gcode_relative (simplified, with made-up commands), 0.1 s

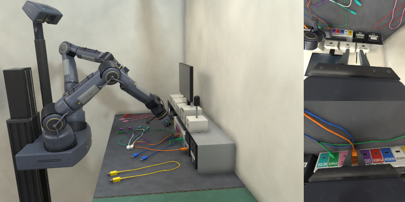R 663 -45 34, 54 0 -84, 1 100 1, 15. L 446 179 291, 70 0 -71, 0 100 0, 30. Base. Camera 446 -1373 521, 7 97 -22, 100 -8 -4

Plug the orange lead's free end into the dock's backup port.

T1 G91 G1 X0.0 Y0.0 Z0.0 A0.0 B0.0 C0.0 S29.9
M100 (base) -0.4 -0.1 0.0
